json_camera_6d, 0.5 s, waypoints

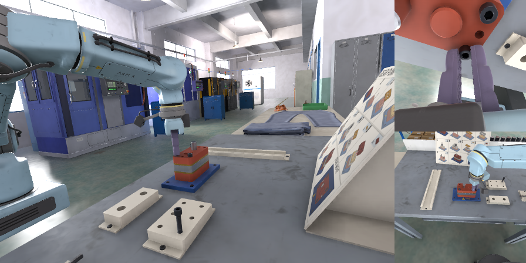R -58 48 563, 8 98 18, 14 16 -98, 11. Camera 237, -8 -98 -18
{"arm": {"position": [-0.058, 0.048, 0.563], "rotation": [0.987, -0.105, 0.125, 0.141, 0.163, -0.976], "gripper": 0.011}}

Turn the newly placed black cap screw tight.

{"arm": {"position": [-0.052, 0.048, 0.561], "rotation": [0.653, 0.082, -0.753, -0.753, 0.175, -0.635], "gripper": 0.000}}
